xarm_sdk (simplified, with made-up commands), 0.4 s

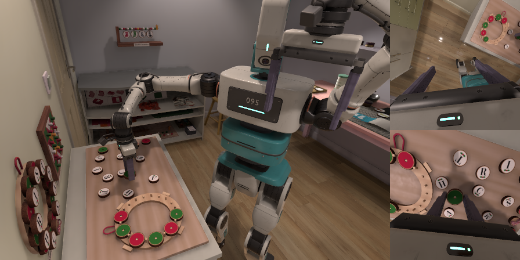R 427 -391 85, -1 0 -100, -43 -90 0, 53. L 395 195 536, 0 0 -100, 0 -100 0, 128. Base. Camera 905 262 745, -72 -49 -49, -57 82 4
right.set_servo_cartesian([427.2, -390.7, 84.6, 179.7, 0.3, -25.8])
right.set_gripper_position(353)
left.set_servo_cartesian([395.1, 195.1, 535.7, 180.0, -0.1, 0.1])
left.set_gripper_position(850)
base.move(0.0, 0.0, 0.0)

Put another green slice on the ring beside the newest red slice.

right.set_servo_cartesian([493.8, -322.5, 81.1, 180.1, -0.2, -15.5])
right.set_gripper_position(287)
left.set_servo_cartesian([395.1, 194.8, 535.9, 179.9, 0.0, 0.1])
base.move(-0.2, -0.1, 0.0)
